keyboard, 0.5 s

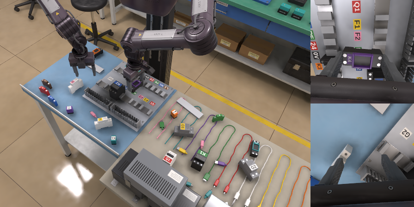R -308 921 875, 0 100 0, 100 0 10, 74. L -55 909 802, 0 100 0, -66 0 -75, 71. Base. Camera 1813, 3 80 60, 100 -4 0

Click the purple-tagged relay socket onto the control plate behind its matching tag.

R> a120 f3 s7 e22 L> a41 f10 w110 q5 x10
